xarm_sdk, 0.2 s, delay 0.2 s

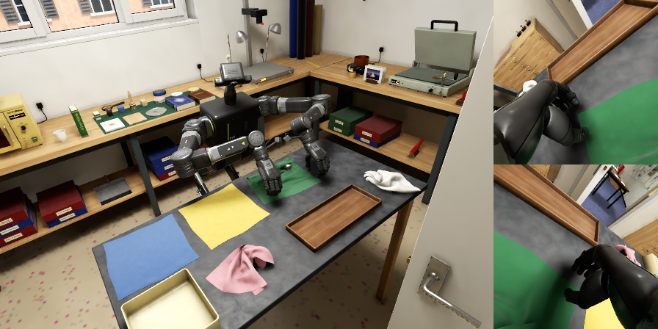R 554 -133 55, -1 0 -100, 99 -13 -1, 35, tips 15 22 124, 21 72 125, 4 72 125, -13 73 121, -27 75 109. L 581 86 54, 1 0 -100, -100 0 -1, 46, tips 15 -16 124, 21 -77 126, 4 -78 125, -13 -78 122, -28 -80 109. Base. Camera 1325 -757 823, -71 46 -54, 58 81 -8
right.set_servo_cartesian([554.2, -133.5, 54.6, -179.6, 0.1, 82.5])
right.set_gripper_position(313)
right.move_thumb(15.1, 21.8, 124.3)
right.move_index(20.8, 72.2, 125.1)
right.move_middle(4.3, 72.2, 125.5)
right.move_ring(-12.7, 72.8, 121.4)
right.move_little(-27.5, 74.9, 109.3)
left.set_servo_cartesian([581.0, 85.5, 54.4, -179.7, 0.2, -90.1])
left.set_gripper_position(411)
left.move_thumb(15.2, -16.0, 124.5)
left.move_index(20.6, -77.3, 125.5)
left.move_middle(3.8, -77.5, 125.2)
left.move_ring(-12.9, -77.9, 121.5)
left.move_little(-27.6, -79.6, 109.0)
base.move(0.0, 0.0, 0.0)

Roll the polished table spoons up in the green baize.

right.set_servo_cartesian([544.2, -145.7, 44.7, -179.6, 0.1, 82.0])
right.set_gripper_position(231)
right.move_thumb(15.2, 30.5, 123.0)
right.move_index(20.7, 67.2, 125.1)
right.move_middle(4.3, 68.1, 125.3)
right.move_ring(-12.7, 69.8, 121.4)
right.move_little(-27.5, 71.9, 109.3)
left.set_servo_cartesian([578.5, 84.0, 44.4, -179.8, 0.1, -93.5])
left.set_gripper_position(286)
left.move_thumb(15.2, -24.1, 124.5)
left.move_index(20.6, -68.8, 125.5)
left.move_middle(3.8, -69.6, 125.2)
left.move_ring(-12.9, -69.5, 121.6)
left.move_little(-27.6, -71.8, 109.0)
base.move(-0.1, 0.1, 0.0)
